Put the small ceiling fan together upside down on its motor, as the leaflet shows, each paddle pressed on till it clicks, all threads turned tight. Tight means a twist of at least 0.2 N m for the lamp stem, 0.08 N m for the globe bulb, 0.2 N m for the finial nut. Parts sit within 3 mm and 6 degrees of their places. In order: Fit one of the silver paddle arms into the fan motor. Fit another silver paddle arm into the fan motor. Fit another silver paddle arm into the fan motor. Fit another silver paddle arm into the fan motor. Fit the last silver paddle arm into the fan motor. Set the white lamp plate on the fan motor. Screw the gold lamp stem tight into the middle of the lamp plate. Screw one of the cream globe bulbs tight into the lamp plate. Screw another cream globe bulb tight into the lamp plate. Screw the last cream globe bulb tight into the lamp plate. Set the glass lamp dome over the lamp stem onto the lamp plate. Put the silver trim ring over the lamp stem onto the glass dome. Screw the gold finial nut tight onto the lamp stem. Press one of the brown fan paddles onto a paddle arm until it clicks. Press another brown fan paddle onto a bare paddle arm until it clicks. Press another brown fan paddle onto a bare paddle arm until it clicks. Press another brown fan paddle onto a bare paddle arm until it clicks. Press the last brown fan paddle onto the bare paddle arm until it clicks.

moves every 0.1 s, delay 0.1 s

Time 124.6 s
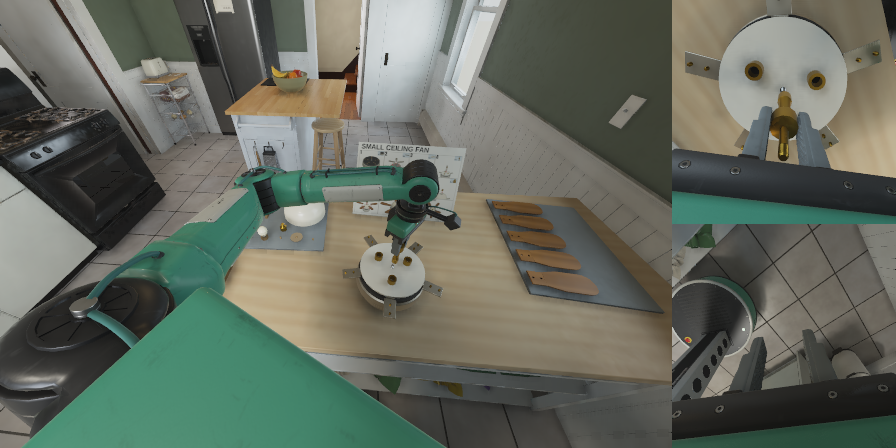C545 R641596193500600500585500447038e602558109 L541619341499600501430500429025e451583357 E530545

L498505500
L498511501501501499500
L498513501
L498512501
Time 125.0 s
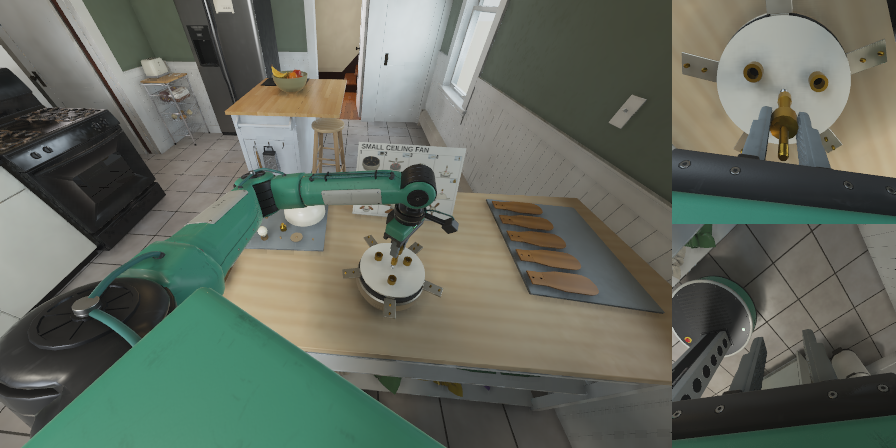C545 R641596193500600500585500447038e602558110 L540622341500600502429501430025e450584357 E530545

L498510500
L498508499
hold
hold
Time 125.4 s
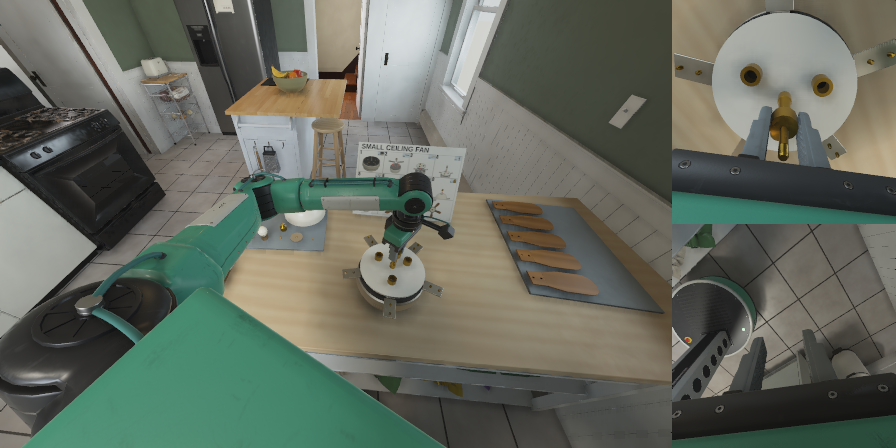C545 R641596193500600500585500447038e602558109 L540627341500600502429501429025e449586356 E530545

L499500499500524500500
L499500499500547500500e499491503
L499500499500555500500
L499500499500555500500
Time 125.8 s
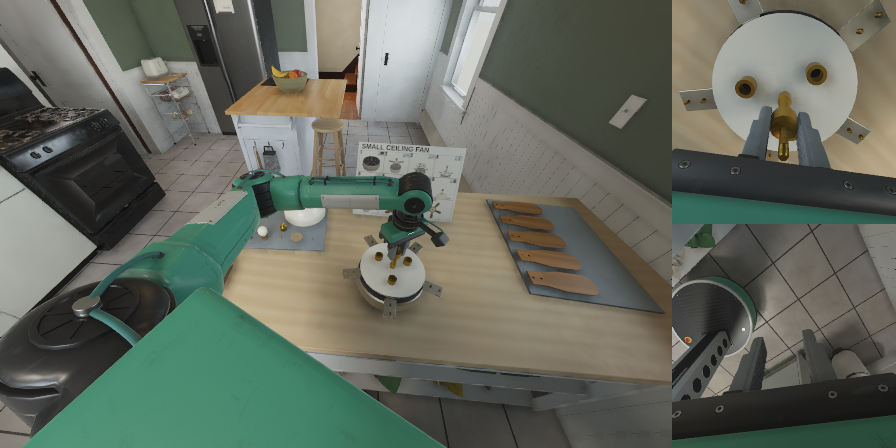C545 R641596193500600500585500447038e602558109 L541626341500600501405501468025e449584357 E530545

L499500499500555500500
L499500499500555500500e501490502
L499500499500556500500
L499500499500556500500
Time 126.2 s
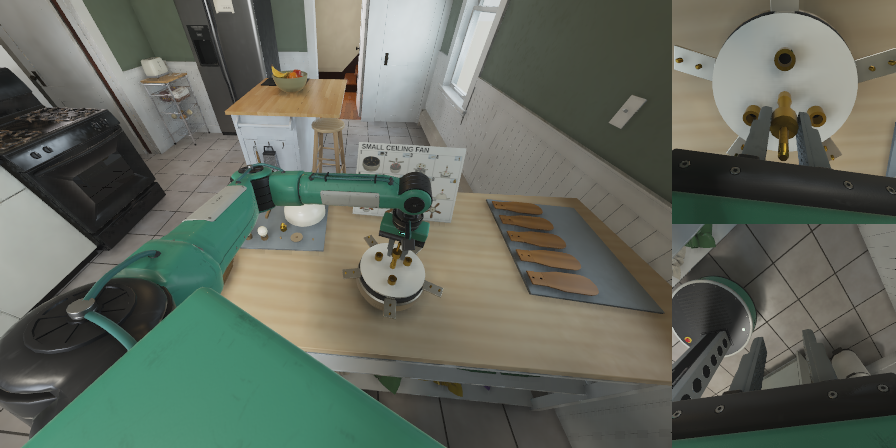C545 R641596193500600500585500447038e602558109 L541627341500600500413500549025e449581358 E530545

L499500499500556500500
L500500499500555500500e503491502
L500500499500555500500
L499500498500556500500
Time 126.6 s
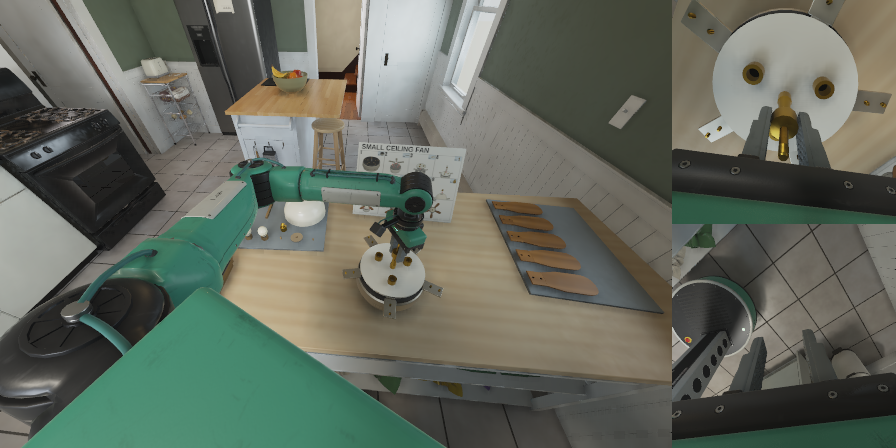C545 R641596193500600500585500447038e602558110 L541627341500600500479500598025e449577358 E530545

L499500498500556500500
L499500498500556500500
L499500498500555500500e504493501
L499500498500555500500
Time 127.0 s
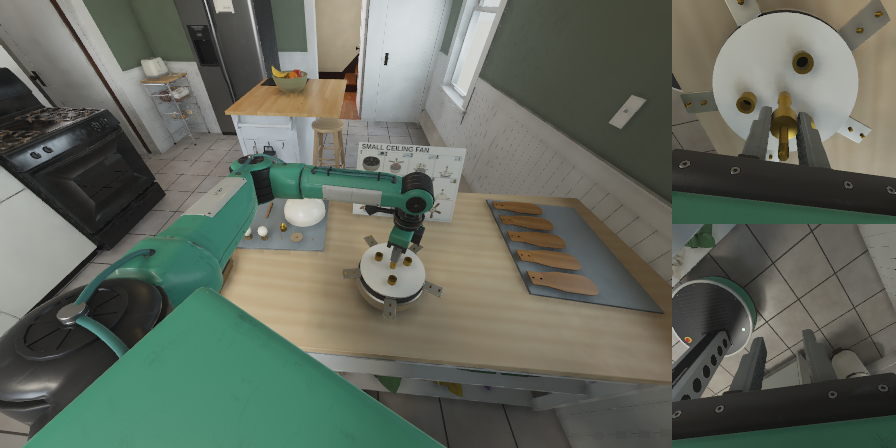C545 R641596193500600500585500447038e602558109 L541627341499600500567501574025e450574359 E530545

L499500498500556500500
L499500498500556500500e502493501
L499500498500555500500
L499500498500556500500
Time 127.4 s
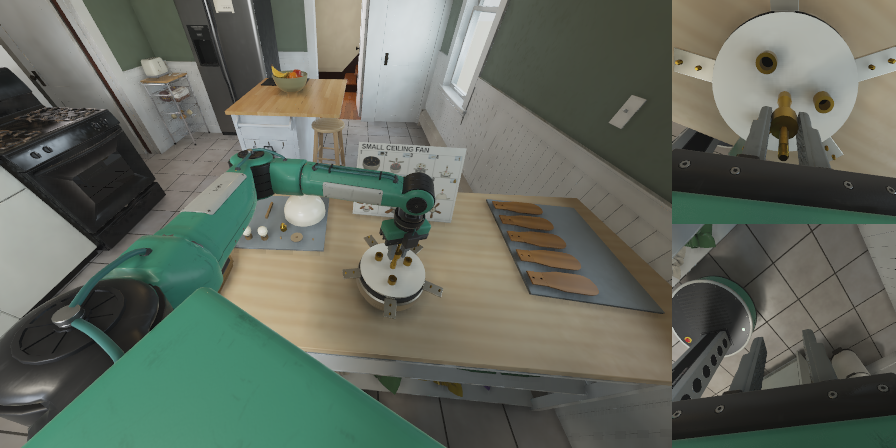C545 R641596193500600500585500447038e602558109 L541627341498600501599502510025e450571359 E530545

L499500498500556500500
L499500498500556500500e500493501
L499500498500555500500
L499500498500556500500
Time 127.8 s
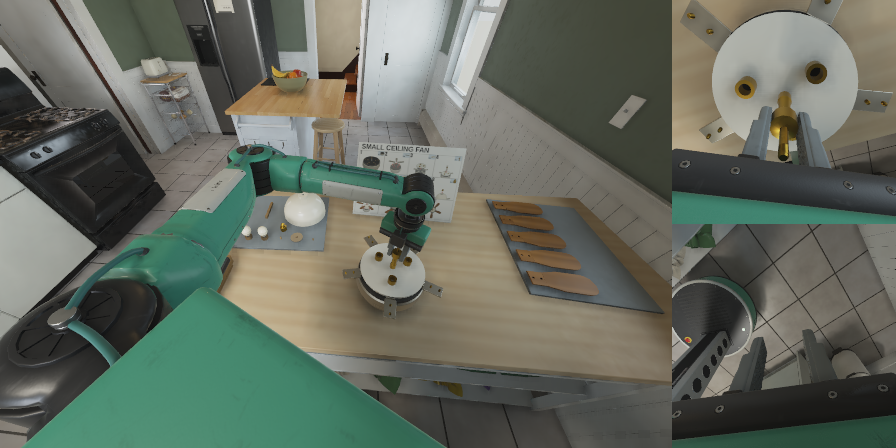C545 R641596193500600500585500447038e602558109 L540627341498600502574502433025e450569360 E530545

L499500498500556500500
L499500498500552500500
L499499498500532500500
hold
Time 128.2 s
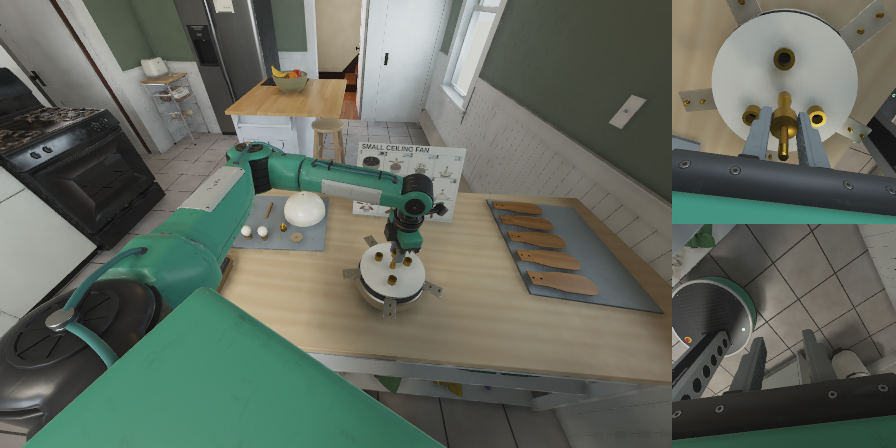C545 R641596193500600500585500447038e602558109 L540627341499600502505502400025e450567360 E530545

hold
hold
L499500498500500500510
L499500498500500500508
hold
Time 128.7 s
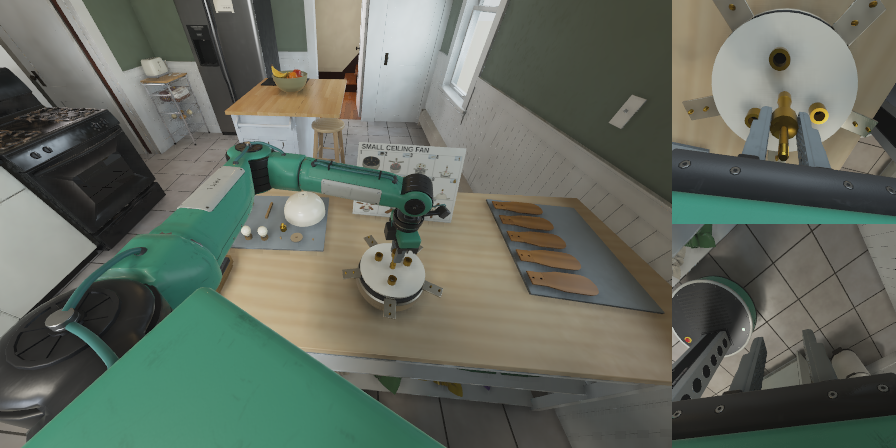C545 R641596193500600500585500447038e602558109 L540627341499600502501502400031e450567360 E530545

hold
L499499500500487499500e501499500
L499499500500463499500
L499499500500447500500
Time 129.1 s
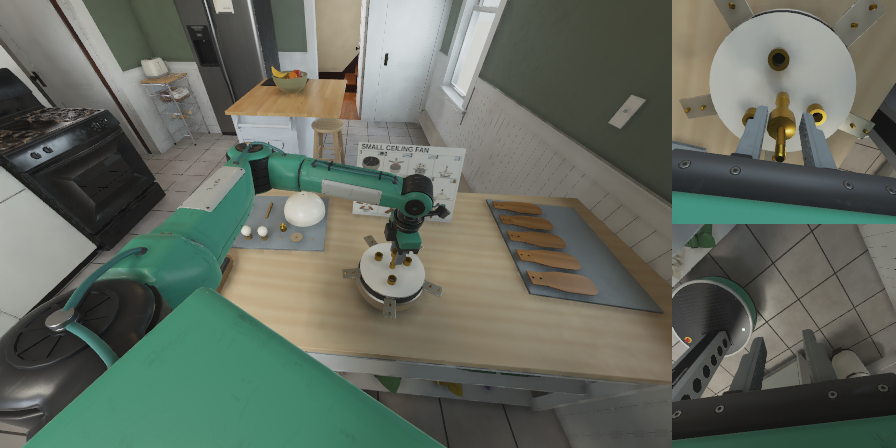C545 R641596193500600500585500447038e602558109 L540627341499600502509502400033e450567360 E530545

L499499500499443500500e500503500
L499499500500442499500
L498499501500441500500
L498499500500442500500
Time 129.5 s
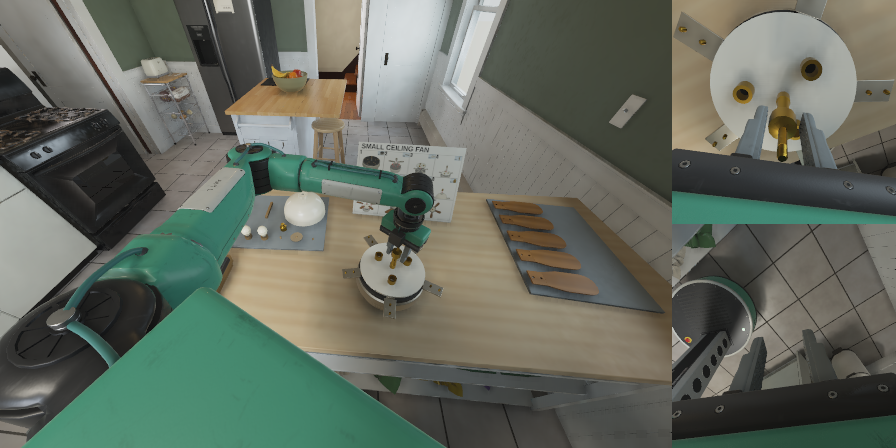C545 R641596193500600500585500447038e602558110 L540627341499600501586501449033e450569360 E530545

L499499500500443499500
L499500500500442499500e501504499
L498499500500442500500
L498499499500441500500
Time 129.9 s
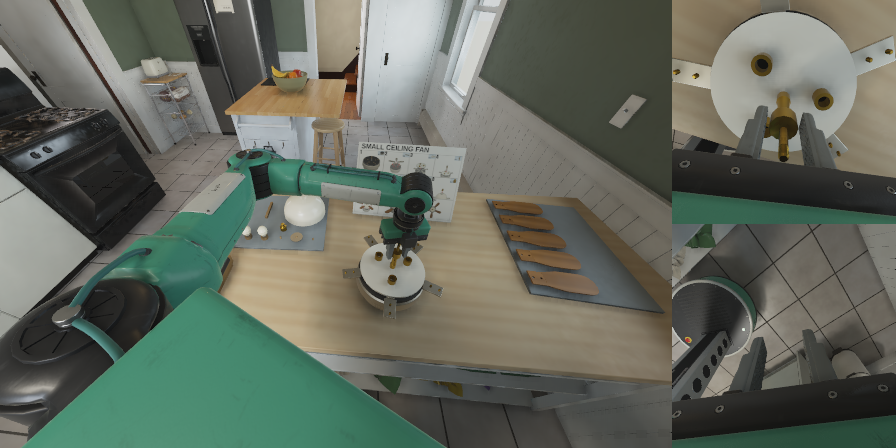C545 R641596193500600500585500447038e602558109 L541627341500600501597500523033e449572359 E530545

L499500499500442500500
L499499500500442500500e501506499
L499499500500441500500
L498499499500442500500
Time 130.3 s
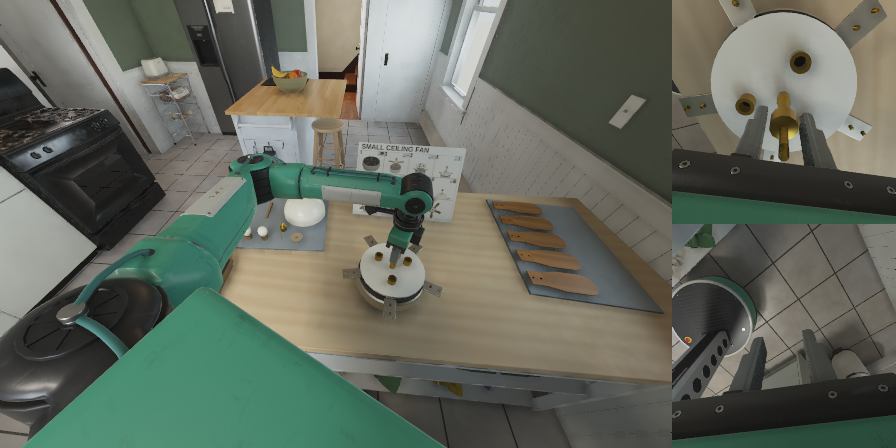C545 R641596193500600500585500447038e602558109 L541627341499600501543499590033e449575359 E530545

L498500499500442499500
L498499500500442499500e500505499
L498499500500442500500
L499499500500442500500
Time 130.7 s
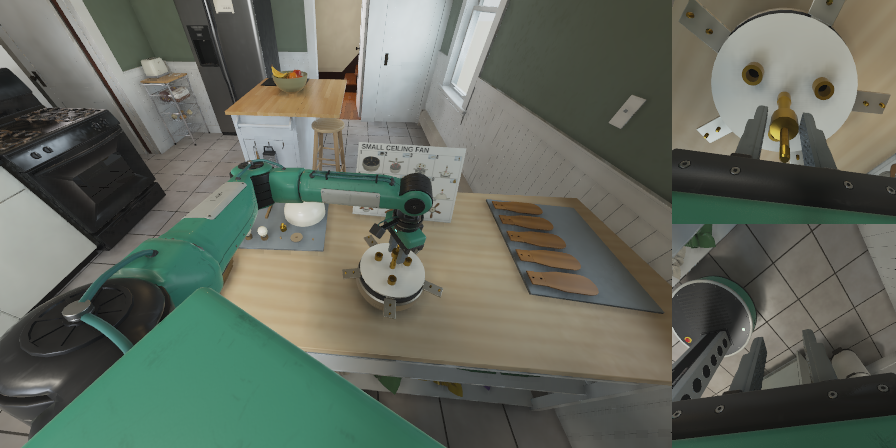C545 R641596193500600500585500447038e602558109 L540627341500600501448499585033e449578358 E530545

L499500500500442500500
L499499500500442499500e500508498
L498500500500442499500
L498499500500442499500
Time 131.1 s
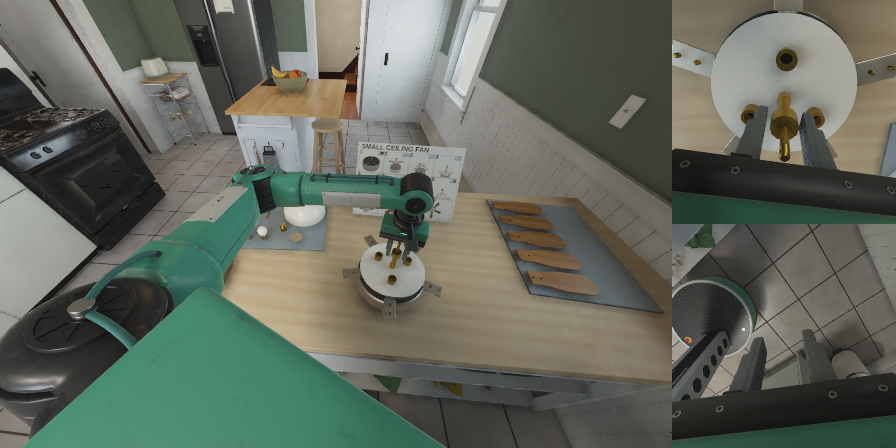C545 R641596193500600500585500447038e602558109 L540627341499600501403499524033e449582357 E530545

L498500499499442500500e502510497
L499499499500442500500
L499499500500442500500
L499499500500455499500e501507498
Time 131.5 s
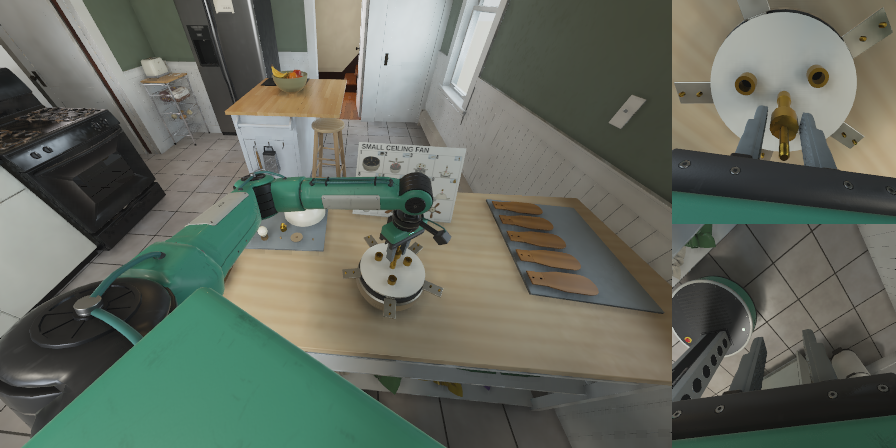C545 R641596193500600500585500447038e602558109 L540627341499600501420500441033e450586356 E530545

L498499499500479500500
L498499499500495500466
hold
hold
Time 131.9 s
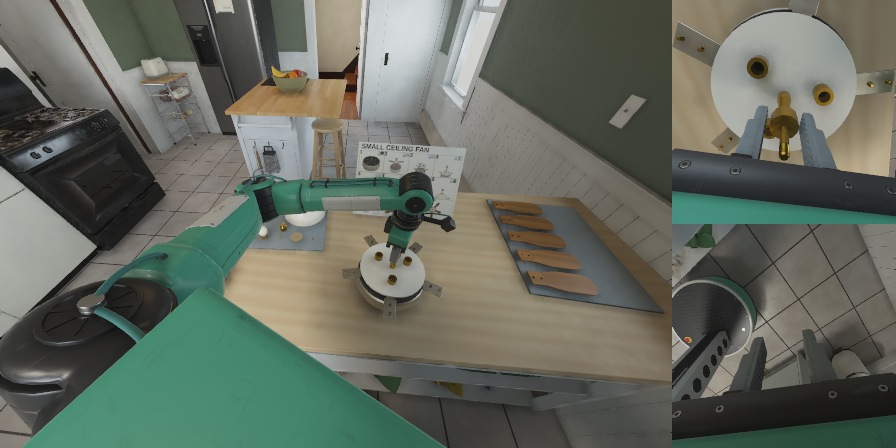C545 R641596193500600500585500447038e602558110 L540627341499600501450500413026e450588356 E530545

L499500500
L499500500500513500500
L499500500500537500500
L499500500500553500500
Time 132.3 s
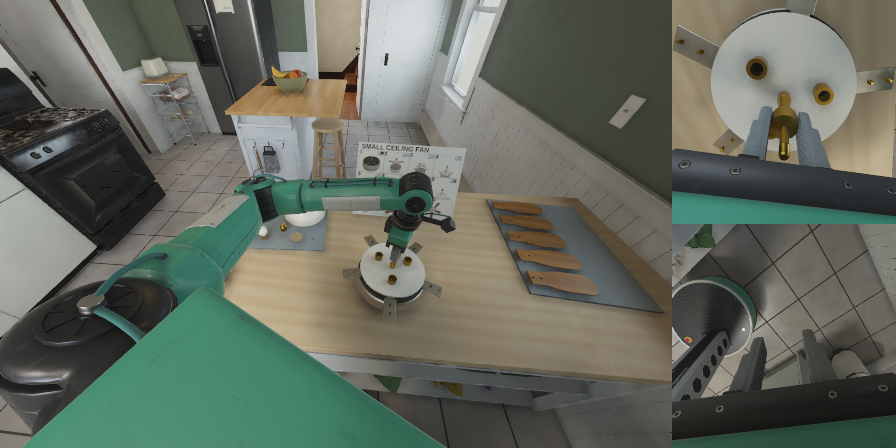C545 R641596193500600500585500447038e602558110 L540627341499600501443500418025e450587356 E530545

L499500499500558500500e500489503
L499500499500559500500
L499500499500558500500
L499500499500558500500e500490503
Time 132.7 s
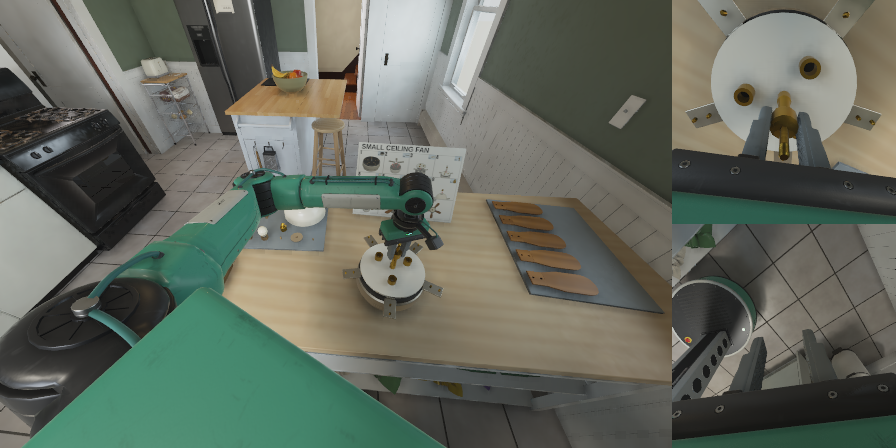C545 R641596193500600500585500447038e602558109 L541627341499600501401499488025e450583357 E530545

L498500499500559500500
L498500499500559500500
L498500499500559500500
L498500499500558500500e500490502
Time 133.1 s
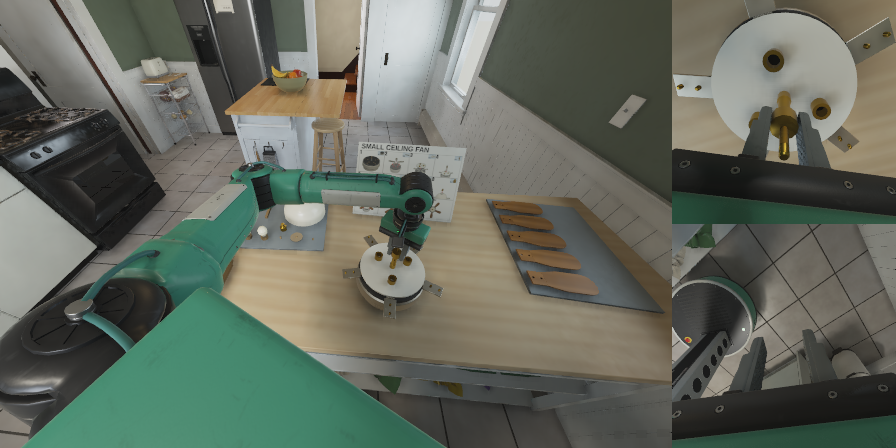C545 R641596193500600500585500447038e602558109 L540627341499600501436499577025e449579358 E530545

L498500499500558500500
L498500499500559500500
L498500500500559500500
L498500500500559500500e502493501
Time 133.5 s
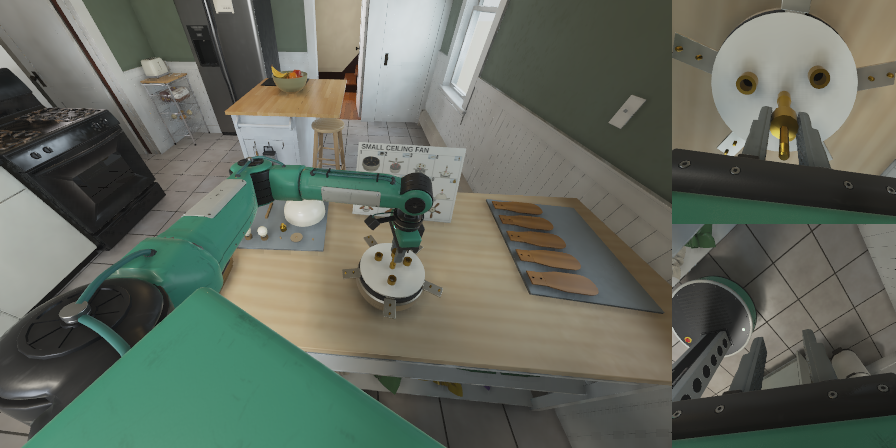C545 R641596193500600500585500447038e602558110 L540627341499600501509499600025e449576359 E530545

L498500500500559500500
L498500500500558500500
L498500500500558500500e502493501
L498500500500558500500
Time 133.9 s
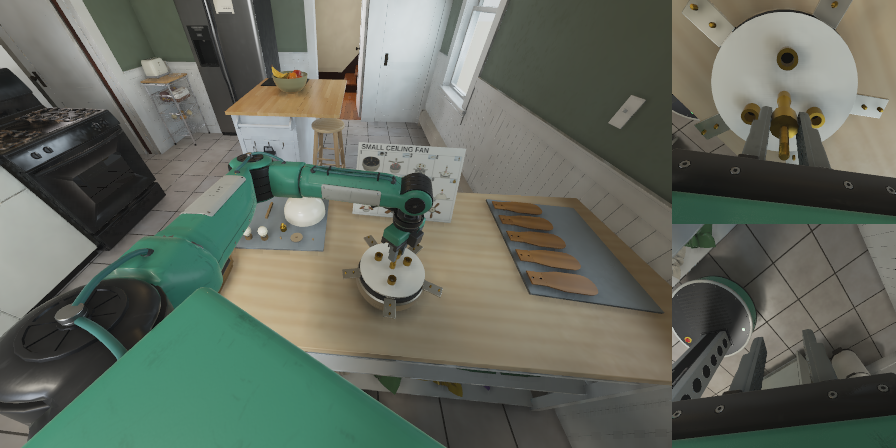C545 R641596193500600500585500447038e602558110 L540627341499600501583500555025e449573359 E530545

L498500500500559500500
L499500500500558500500e501493501
L499500500500558500500
L499500500500559500500
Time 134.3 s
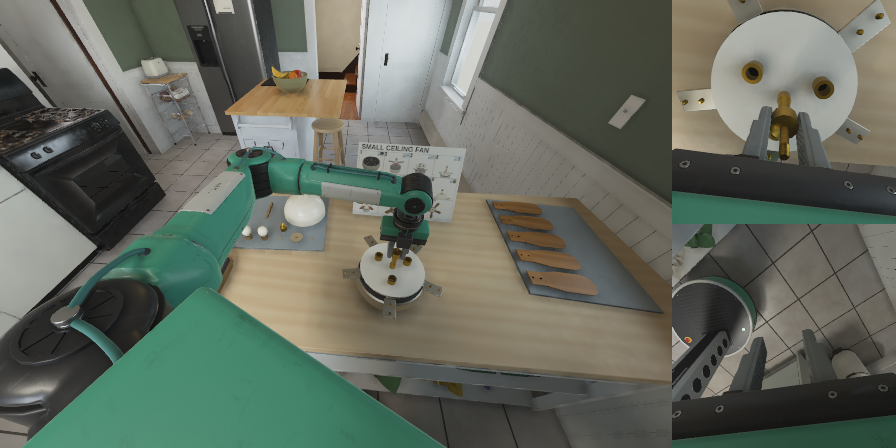C545 R641596193500600500585500447038e602558110 L540627341499600501596501471025e449570360 E530545

L499500500500559500500
L499500500500559500500e500494501
L499500500500558500500
L499500500500546500500
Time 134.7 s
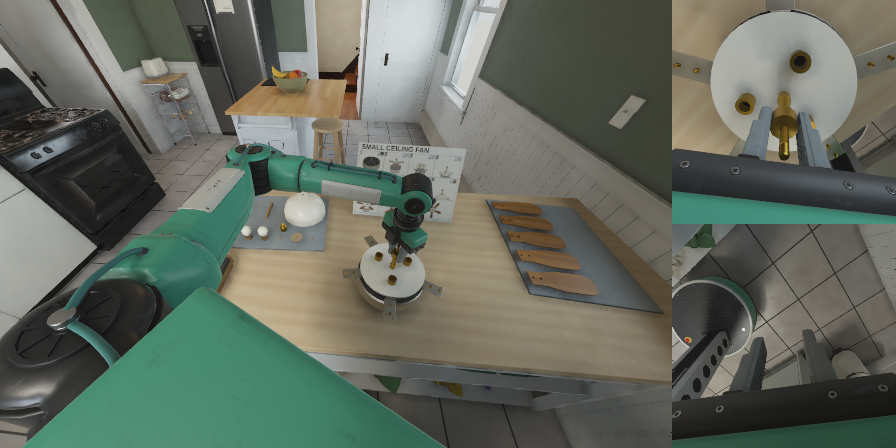C545 R641596193500600500585500447038e602558110 L540627341499600501526501404025e450567360 E530545

L499500499500522500500
hold
hold
L499500499500500500510
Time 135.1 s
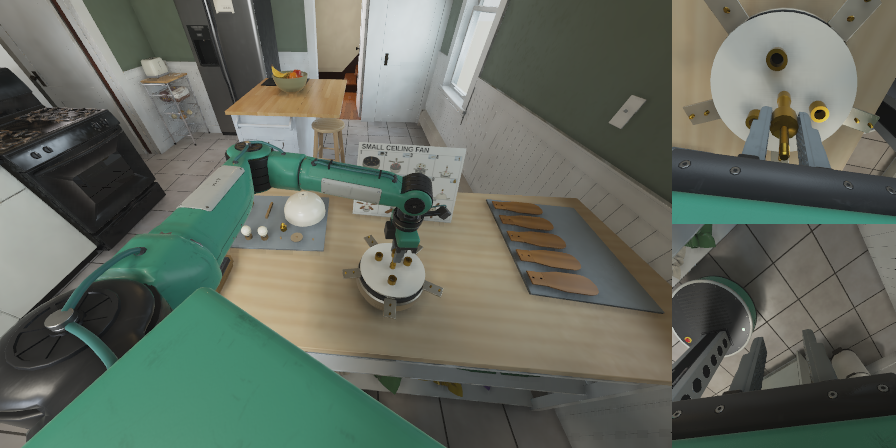C545 R641596193500600500585500447038e602558110 L540627341499600501496501400025e450567360 E530545

L499500499500500500508
hold
hold
L499499500500495500500
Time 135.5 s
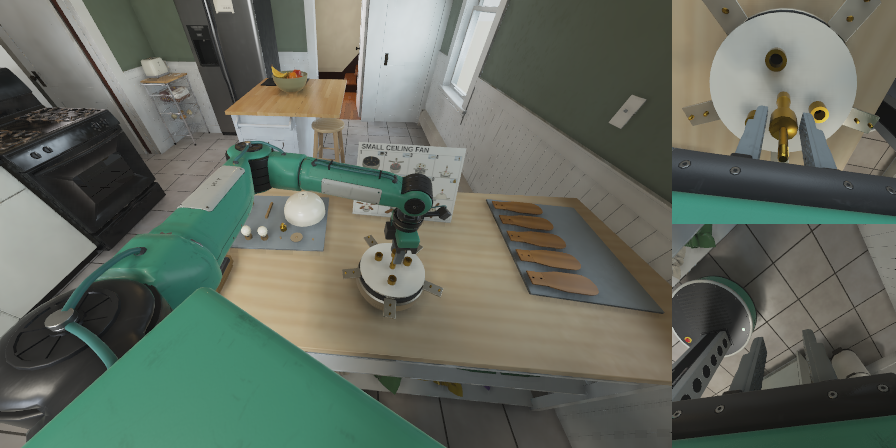C545 R641596193500600500585500447038e602558109 L540627341499600501496501400033e450567360 E530545

L499499500500475499500
L499499500500453499500e499501500
L498499499500443500500
L498499499500441500500
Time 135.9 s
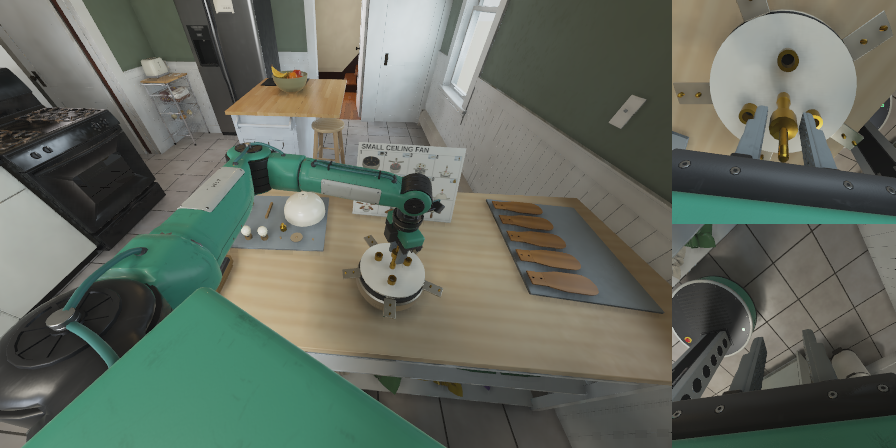C545 R641596193500600500585500447038e602558109 L540627341500600501543501410033e449568360 E530545

L499500499500441500500
L499499500500441500500
L499499500500442500500e502505499
L498500500500442500500
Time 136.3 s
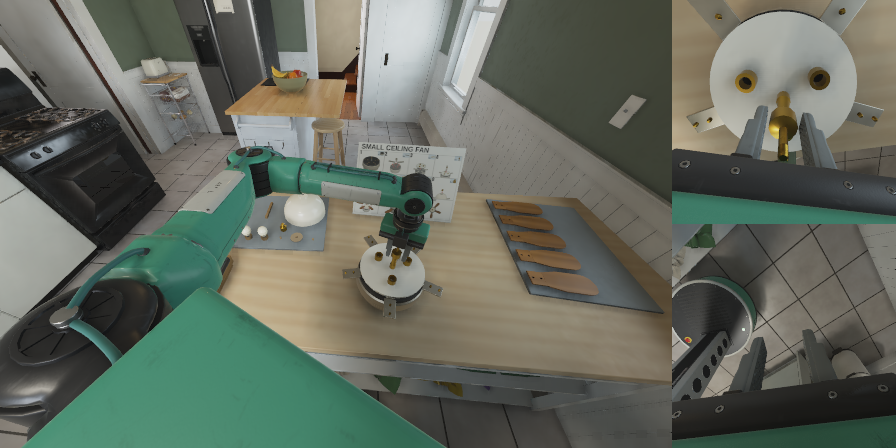C545 R641596193500600500585500447038e602557109 L540627341499600501597501477033e449571359 E530545

L498499500500442500500
L498499500500442500500e500503500
L499500500500442500500
L499499499500441500500
